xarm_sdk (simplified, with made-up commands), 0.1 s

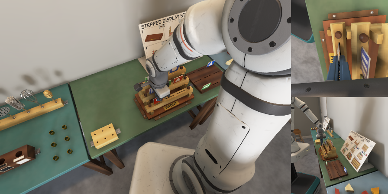R 365 166 110, 6 -8 -99, 79 61 0, 1. Camera -7 163 673, 54 10 -83, 18 -98 0
arm.set_servo_cartesian([365.2, 165.8, 109.9, 180.0, 5.7, 127.9])
arm.set_gripper_position(11)

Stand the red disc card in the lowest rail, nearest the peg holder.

arm.set_servo_cartesian([365.8, 167.0, 108.1, 179.9, 5.7, 127.9])
arm.set_gripper_position(3)
